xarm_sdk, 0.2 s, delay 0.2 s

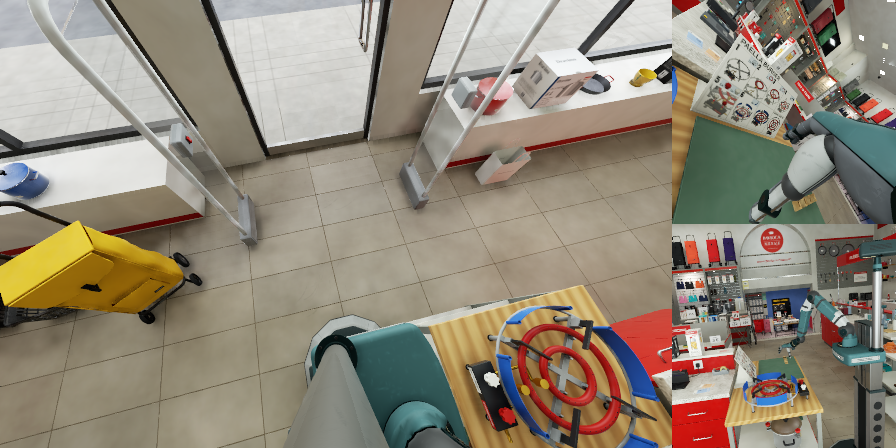R 473 -378 226, 19 -28 -94, 75 -58 33, 96, tips 15 -12 123, 21 101 126, 4 106 125. Base. Head 77 66. Camera -47 231 921, 9 40 -91, 98 -22 0
arm.set_servo_cartesian([472.9, -378.0, 226.2, 160.9, 6.0, 50.4])
arm.set_gripper_position(850)
arm.move_thumb(15.1, -12.0, 123.0)
arm.move_index(20.7, 101.1, 125.6)
arm.move_middle(3.8, 106.1, 125.1)
base.move(0.0, 0.0, 0.0)
head.move(77.3, 65.8)

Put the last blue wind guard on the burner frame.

arm.set_servo_cartesian([380.6, -401.3, 239.3, 157.5, 6.4, 41.0])
arm.move_thumb(15.0, -12.2, 123.0)
arm.move_index(20.9, 105.5, 123.6)
arm.move_middle(3.9, 106.8, 125.4)
base.move(-0.1, 0.0, 0.0)
